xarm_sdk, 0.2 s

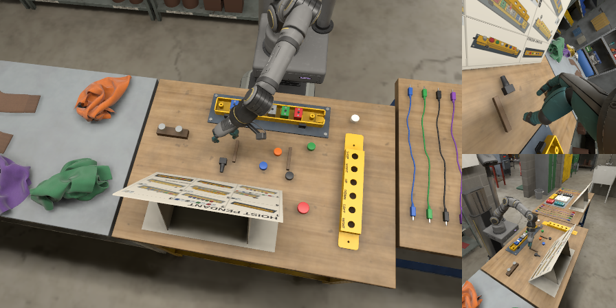R 563 -131 88, -9 -3 -100, 37 -93 -1, 28, tips 13 11 105, 13 67 105, 5 36 62. Base. Camera 988 22 1035, -37 -12 -92, -16 98 -7
arm.set_servo_cartesian([562.5, -130.6, 88.4, -179.5, 5.4, 22.0])
arm.set_gripper_position(291)
arm.move_thumb(13.0, 11.3, 104.6)
arm.move_index(12.9, 66.7, 105.2)
arm.move_middle(5.0, 36.4, 62.5)
base.move(0.0, 0.0, 0.0)

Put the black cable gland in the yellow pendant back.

arm.set_servo_cartesian([602.9, -136.6, 61.7, -180.1, 1.0, 4.5])
arm.set_gripper_position(294)
arm.move_thumb(12.9, 11.7, 104.6)
arm.move_index(13.0, 67.0, 105.3)
arm.move_middle(5.8, 36.5, 62.7)
